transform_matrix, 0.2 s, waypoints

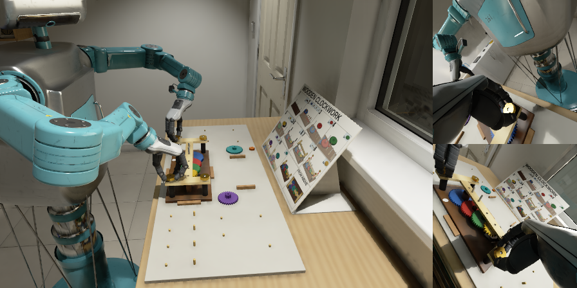R 389 -134 97, -1 0 -100, 96 30 -1, 19, tips 14 28 124, 25 62 126, 6 62 125. L 389 136 97, 0 -1 -100, 45 89 -1, 19, tips 16 -28 124, 25 -61 126, 6 -62 125. Base. Camera 480 -863 564, 5 89 -45, 100 -6 -1
right matrix: -0.296 0.955 -0.007 0.389 0.955 0.296 0.004 -0.134 0.006 -0.006 -1.000 0.097; gripper: 0.019; thumb: 0.014 0.028 0.124; index: 0.025 0.062 0.126; middle: 0.006 0.062 0.125
left matrix: -0.893 0.450 0.000 0.389 0.450 0.893 -0.007 0.136 -0.003 -0.006 -1.000 0.097; gripper: 0.019; thumb: 0.016 -0.028 0.124; index: 0.025 -0.061 0.126; middle: 0.006 -0.062 0.125
base: 0.000 0.000 0.000

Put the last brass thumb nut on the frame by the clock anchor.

right matrix: 0.110 0.994 0.000 0.388 0.994 -0.110 0.000 -0.133 0.000 0.000 -1.000 0.097; gripper: 0.005; thumb: 0.017 0.044 0.120; index: 0.023 0.053 0.123; middle: 0.006 0.056 0.122
left matrix: -0.612 0.791 0.004 0.390 0.791 0.612 -0.001 0.135 -0.003 0.003 -1.000 0.096; gripper: 0.004; thumb: 0.016 -0.044 0.119; index: 0.023 -0.052 0.123; middle: 0.006 -0.055 0.122
base: 0.000 0.001 0.000
